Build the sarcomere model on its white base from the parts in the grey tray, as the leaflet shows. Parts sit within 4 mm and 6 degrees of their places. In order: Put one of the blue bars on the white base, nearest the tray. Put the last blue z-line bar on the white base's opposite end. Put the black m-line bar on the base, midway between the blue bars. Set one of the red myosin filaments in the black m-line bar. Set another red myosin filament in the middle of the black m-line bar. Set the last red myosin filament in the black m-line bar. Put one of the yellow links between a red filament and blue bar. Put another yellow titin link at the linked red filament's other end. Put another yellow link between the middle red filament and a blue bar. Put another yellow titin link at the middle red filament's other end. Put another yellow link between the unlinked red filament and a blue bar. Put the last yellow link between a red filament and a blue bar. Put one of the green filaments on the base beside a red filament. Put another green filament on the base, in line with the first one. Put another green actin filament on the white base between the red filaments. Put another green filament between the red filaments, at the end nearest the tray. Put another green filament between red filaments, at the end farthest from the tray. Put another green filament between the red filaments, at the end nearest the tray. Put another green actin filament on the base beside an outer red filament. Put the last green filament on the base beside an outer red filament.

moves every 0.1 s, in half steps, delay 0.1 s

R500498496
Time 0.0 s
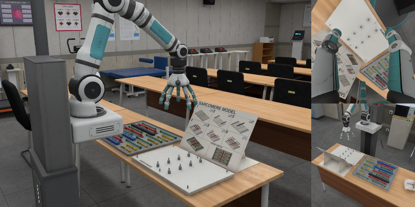C514 R527589608500600500448500586158t500410647i585472647m553573647r447573647l415472647e455472560

Ri502499499l498499499
Ri510497495l490497495
R498498498i519494489l481494489
Ri518494489l482494489
Ri516495489l484495489
Ri512496490l488496490
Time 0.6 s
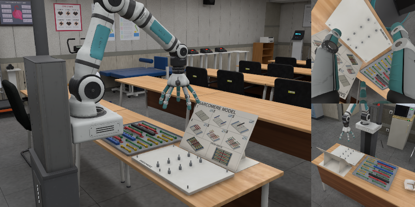C514 R527589608500600500448500586158t500410647i600467639m553573647r447573647l400467639e455472560

Ri507498494l493498494
Ri505499496l495499496
hold
B500503500
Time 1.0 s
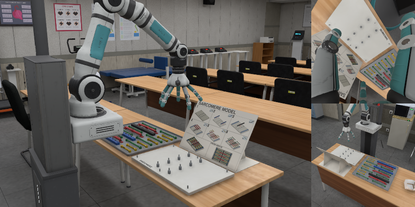C514 R527589608500600500448500586158t500410647i612464629m553573647r447573647l388464629e455472560

B501512500
B502524500
B503537500
B504547500
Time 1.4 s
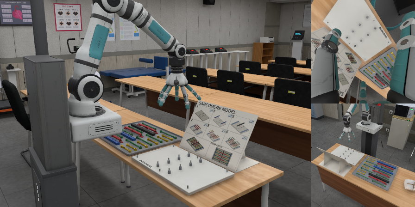C514 R524589614500600500448500586158t500410647i613464629m553573647r447573647l387464629e453472564

B505555500
B506561500
B506565500
B505566500
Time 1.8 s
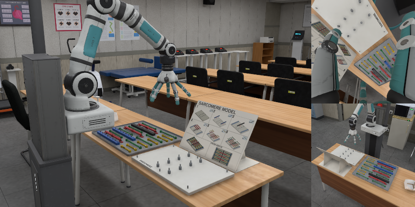C514 R513589636500600500448500586158t500410647i613464629m553573647r447573647l387464629e443472584

B505564500
B505561500
B505555500
B504547500
